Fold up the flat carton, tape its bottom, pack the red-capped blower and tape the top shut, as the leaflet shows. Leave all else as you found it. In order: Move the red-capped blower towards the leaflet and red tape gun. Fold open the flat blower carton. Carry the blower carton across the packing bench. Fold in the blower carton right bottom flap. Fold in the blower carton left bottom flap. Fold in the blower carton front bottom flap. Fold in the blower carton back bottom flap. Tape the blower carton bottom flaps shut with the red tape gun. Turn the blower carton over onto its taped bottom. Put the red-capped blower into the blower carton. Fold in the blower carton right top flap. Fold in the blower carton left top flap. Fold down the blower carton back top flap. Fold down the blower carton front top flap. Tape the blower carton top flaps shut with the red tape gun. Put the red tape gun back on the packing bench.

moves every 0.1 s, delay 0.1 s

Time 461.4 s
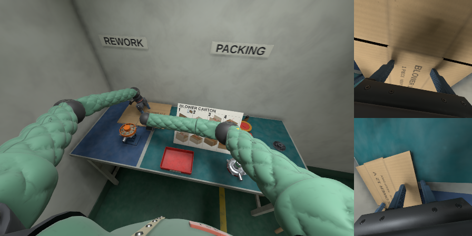C546 R456701417510588546482547414040e563623338 L436700457534594493520500598094e382596349 E505546

L501505497
hold
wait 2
R501499504 L501508497
R502499508 L501511497
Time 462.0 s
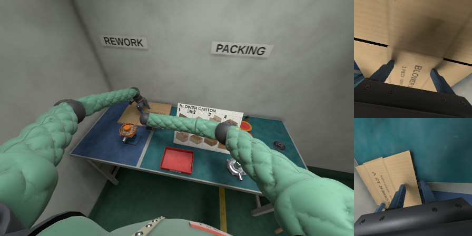C546 R456701417510588546482547414040e562624338 L436700457534594493520500598094e382597349 E505546

R502495508 L501512497
R501490504501500500500
R501484504504500500500
R501480505507500499500
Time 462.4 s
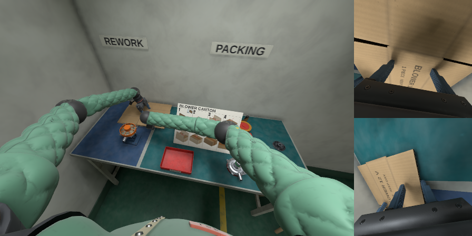C546 R456699420510588546483547414041e562623339 L436700458534594493520500598094e383597350 E505546

R502476507511500498500
R502474509514500498500
R502476510516500498500e500490506
R502481510516500498488e497491505
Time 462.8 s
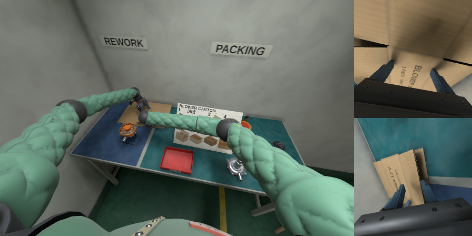C546 R457690422512580559484560421042e564620341 L436700458534594493520500598094e383597350 E505546

R502489510517500497500
R503497510516500497483
R504508513511500498500
R505513515505500500491
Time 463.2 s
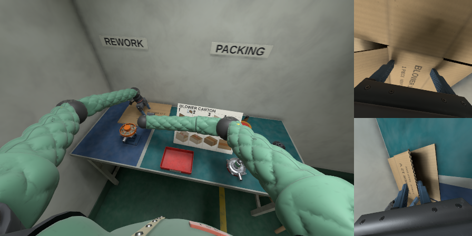C546 R457688425515566574487575435025e563618342 L436701458534594493520500598094e383597350 E505546

R504512512
R503507506501501500482
R501505501
R501503500501500500500
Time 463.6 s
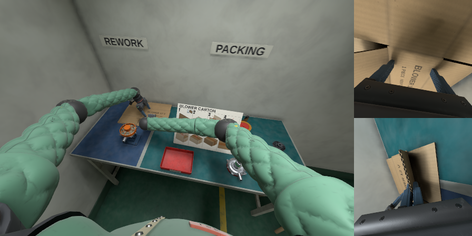C546 R458693428515565575487576437003e561621341 L436701458534594493519500598094e383597350 E505546

R501502500
hold
hold
hold
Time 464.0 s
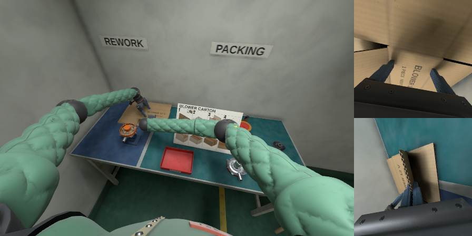C546 R458694428515563576488577438003e561621341 L436701458534594494519500598094e383597350 E505546

L501490495500501500460
R501499501 L501468495500501500460e491486501
R501491500 L500448497501501500460e484474501
R501479497 L499440496501500500460
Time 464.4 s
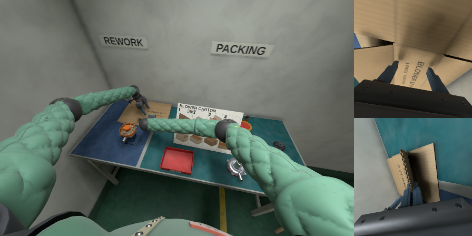C546 R458693427515563576487577438003e562621339 L436693456534594493520500598063e380594347 E505546

R502468499e499485508 L494440490500499499460
R502463502 L488445485500498497460
R503462507 L482450483500498496460
R503462511499500501500 L479452482499498496472e477486487
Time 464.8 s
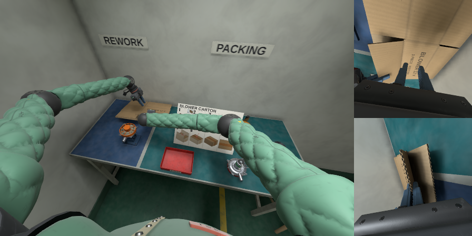C546 R459681428515564575487577437003e565615342 L432671452536593495518499598017e366582343 E505546

R504461516494500501500 L479454481499497496500e477484486
R504458518489500502500 L479453481500497496500e476484484
R504460517488500503500 L478453479500497496500e476486482
R504466514489500503500 L479452479499497496500e479489482
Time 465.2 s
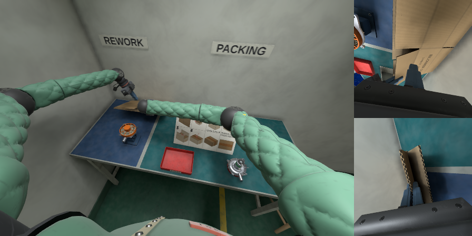C546 R460668434514570570487571431003e568607346 L424655446541591496514498599000e352573334 E505546

R504467513490500503500 L478452479499497496500e480489481
R503468512490501503500 L479454479499497496500e482490482
R503471512491501503500 L479453480500497496500e483488483
R503474513491500502500 L479454480500498496500e484489482
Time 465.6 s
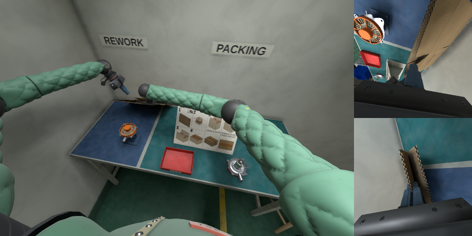C546 R461653440512582556484557420003e568599349 L414634437546589498509498600000e339566323 E505546

R504473514492500502500 L478453480500497496500e485488483
R504475512492500503500 L478454480499497496500
R503484507 L479453480499497496500
R502490502498500501500 L480455480500498496500
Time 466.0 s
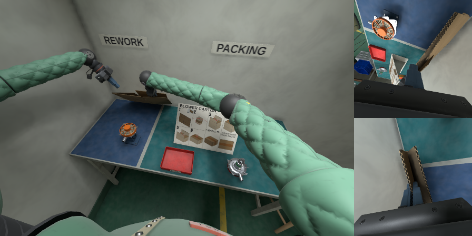C546 R463644446510588546482547414003e565593351 L406617430551586499505498600000e330559312 E505546

R501486497494497500500 L488471486500499497500
R500474496487494501500 L496488494
R500468496484493501500
R501470495484493501500
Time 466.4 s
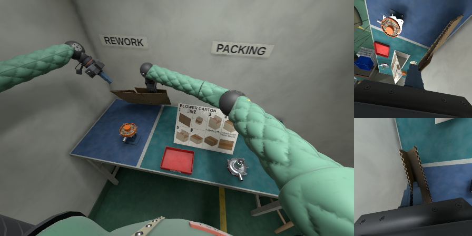C546 R463636446507594534487534407003e564589353 L400605426554584500503498600000e325557306 E505546

R503471494484492501500
R506477493484492501500
R510482492483493501500
R514491491483493501500e478488502
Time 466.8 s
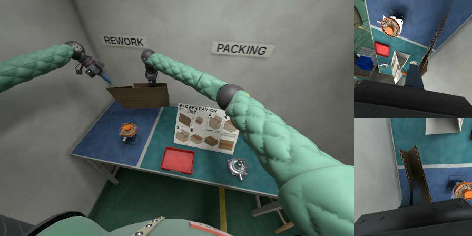C546 R464627444504599514497514401003e560583354 L400606425554584500503498600000e325557305 E505546

R519501491483493501500e480494501
R524508491484493500500e482499500
R526514490484493500500
R526513491485493501500 L500500502
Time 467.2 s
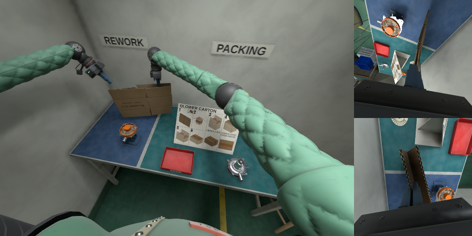C546 R472628440503599487509486401003e558582355 L400606425554584500503498600000e325557305 E505546

R517508493490496501500 L496513513
R507502496 L492528525
L490537531e525515536
L488539531500499500500
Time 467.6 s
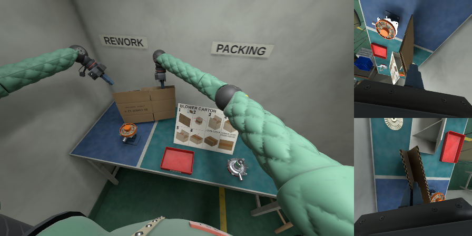C546 R477632439504597475514475404003e558584354 L398612431554584500503498600000e328560309 E505546

R501497498499499501500 L486540526501498499500
L485543518501497497500
L484543504500495495500
L484544492500493493500e504525499
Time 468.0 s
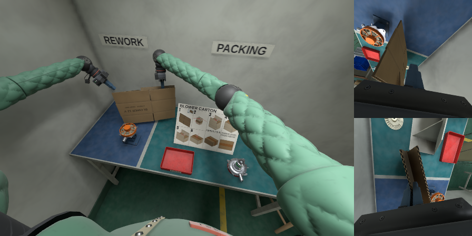C547 R477631438504597475515474404003e558583353 L392631442557582501500498600000e334566316 E505546

L482541481501492491500e496523489
L485537475501492490500e494523486
L497533474500493491500e496522488
L513526477500494493500
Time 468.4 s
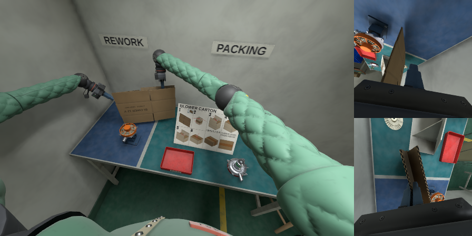C546 R477631438504597475515474404003e558584354 L385649435567574508489499599000e330574309 E505546

L532515484
L543504490500499498500
L534498495
L514498497500500500500
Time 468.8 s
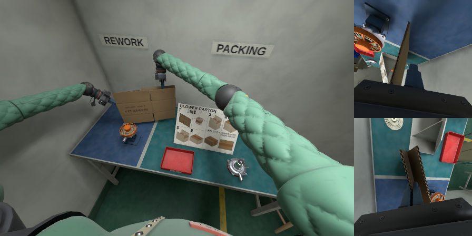C546 R478632439504597475515474404003e558584354 L398655430570570510485500599000e328577305 E505546

hold
hold
R500498498
hold
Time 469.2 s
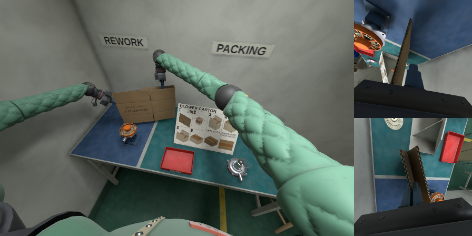C546 R477632438504597475515474404003e558583354 L399655429570571511485500599000e328578305 E505546

L502497499
hold
L502497498
L501497498
